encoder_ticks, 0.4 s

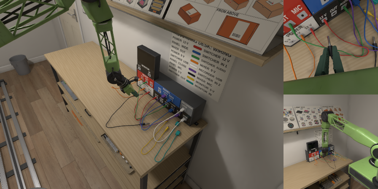R joints -7 68 106 25 -30 -5, 937 63 913, 56 -14 -82, -24 -97 1, 12. Torso joints 971. Base. Camera 472 -699 1676, 42 64 -65, 84 -54 1
1963,2824,3257,2337,1706,1989,12,971,0,0,2048

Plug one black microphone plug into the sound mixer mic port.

1982,2830,3178,2111,1785,2018,0,971,0,0,2048
